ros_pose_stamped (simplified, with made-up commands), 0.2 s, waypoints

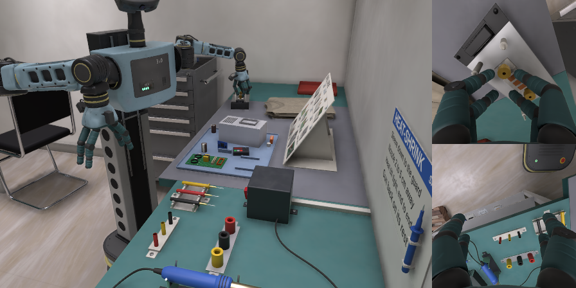R 378 -424 219, 0 0 -100, 0 100 0, 112, tips 19 -66 131, 19 66 131, -19 66 131, -19 -66 131. L 100 685 73, 3 13 -99, -97 23 0, 28, tips 19 22 131, 19 -21 131, -19 -16 130, -19 16 130. Base. Camera 1098 -873 602, -55 72 -42, 80 60 -2
right_pose: {position: {x: 0.3783, y: -0.4241, z: 0.2194}, orientation: {x: 0.000, y: -1.000, z: -0.001, w: 0.001}}
right_gripper: {position: 0.1117}
right_thumb: {thumb_x: 0.0186, thumb_y: -0.0659, thumb_z: 0.1312}
right_index: {index_x: 0.0186, index_y: 0.0657, index_z: 0.1312}
right_middle: {middle_x: -0.0186, middle_y: 0.0657, middle_z: 0.1312}
right_ring: {ring_x: -0.0186, ring_y: -0.0657, ring_z: 0.1312}
left_pose: {position: {x: 0.1003, y: 0.6849, z: 0.0732}, orientation: {x: -0.620, y: 0.782, z: 0.042, w: 0.052}}
left_gripper: {position: 0.0275}
left_thumb: {thumb_x: 0.0186, thumb_y: 0.0224, thumb_z: 0.1314}
left_index: {index_x: 0.0186, index_y: -0.0214, index_z: 0.1309}
left_middle: {middle_x: -0.0186, middle_y: -0.0162, middle_z: 0.1298}
left_ring: {ring_x: -0.0186, ring_y: 0.0157, ring_z: 0.1299}
base: {forward: 0.0000, left: 0.0000, turn_left: 0.000}

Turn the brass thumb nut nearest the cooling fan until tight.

right_pose: {position: {x: 0.3782, y: -0.4239, z: 0.2196}, orientation: {x: 0.000, y: -1.000, z: -0.001, w: 0.001}}
left_pose: {position: {x: 0.0887, y: 0.6849, z: 0.0739}, orientation: {x: -0.831, y: 0.552, z: 0.055, w: 0.040}}
left_gripper: {position: 0.0286}
left_thumb: {thumb_x: 0.0186, thumb_y: 0.0226, thumb_z: 0.1314}
left_index: {index_x: 0.0186, index_y: -0.0219, index_z: 0.1309}
left_middle: {middle_x: -0.0186, middle_y: -0.0212, middle_z: 0.1308}
left_ring: {ring_x: -0.0186, ring_y: 0.0200, ring_z: 0.1301}
